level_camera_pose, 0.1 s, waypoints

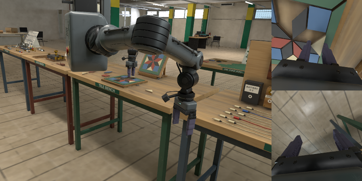R 217 405 810, 0 100 0, -36 0 93, 94. L -21 414 1758, -1 100 0, 70 0 72, 35. Base. Camera 460, 1 30 95, 100 -5 0
R554601453500600500464500593094 L495603689499600500570500572035 B500500500

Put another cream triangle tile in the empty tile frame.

L495605689500600500570500572000
